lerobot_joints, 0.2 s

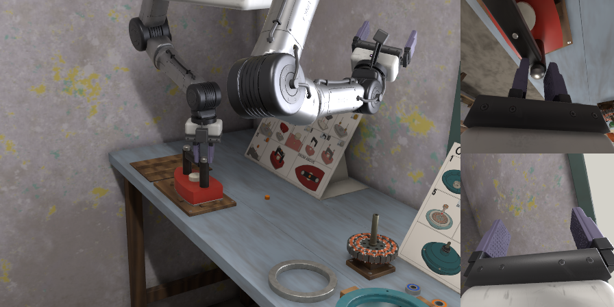R joints -51 16 4 133 9 46 14, 230 -275 514, 76 17 62, 30 -95 -12, 94. L joints 17 43 -104 117 7 -72 -40, 79 172 145, 0 0 -100, 66 -75 0, 26. Torso joints 654. Base. Camera -880 -968 696, 64 69 -34, 74 -68 1
{"right_j1.pos": -50.8, "right_j2.pos": 16.0, "right_j3.pos": 4.4, "right_j4.pos": 133.4, "right_j5.pos": 8.9, "right_j6.pos": 46.5, "right_j7.pos": 14.5, "right_grip.pos": 100, "left_j1.pos": 16.9, "left_j2.pos": 43.1, "left_j3.pos": -104.4, "left_j4.pos": 117.0, "left_j5.pos": 7.1, "left_j6.pos": -72.1, "left_j7.pos": -40.3, "left_grip.pos": 28, "t1.pos": 654.0, "forward.pos": 0.0, "left.pos": 0.0, "turn_left.pos": 0.0}

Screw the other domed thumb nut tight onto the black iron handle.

{"right_j1.pos": -50.8, "right_j2.pos": 16.0, "right_j3.pos": 4.4, "right_j4.pos": 133.4, "right_j5.pos": 8.9, "right_j6.pos": 46.4, "right_j7.pos": 14.5, "right_grip.pos": 100, "left_j1.pos": 16.9, "left_j2.pos": 43.1, "left_j3.pos": -104.4, "left_j4.pos": 117.0, "left_j5.pos": 7.1, "left_j6.pos": -72.1, "left_j7.pos": -40.3, "left_grip.pos": 12, "t1.pos": 654.0, "forward.pos": 0.0, "left.pos": -0.1, "turn_left.pos": 0.0}
